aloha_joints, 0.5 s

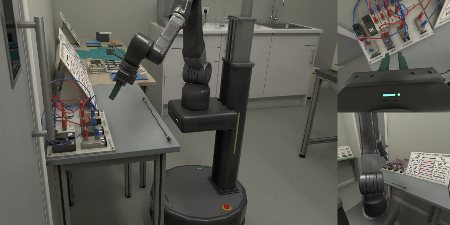R joints -48 29 92 -33 53 88, 508 275 166, 43 -17 -88, -36 -93 1, 23. Torso joints 364. Base. Camera 650 1490 590, -27 -89 -38, -96 28 4
[-0.844, 0.510, 1.610, -0.579, 0.928, 1.538, 0.21, 0.364, 0.000, 0.000, 0.000]

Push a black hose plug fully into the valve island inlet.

[-0.506, 0.429, 1.556, -0.063, 1.051, 0.390, 0.21, 0.364, 0.000, 0.000, 0.000]
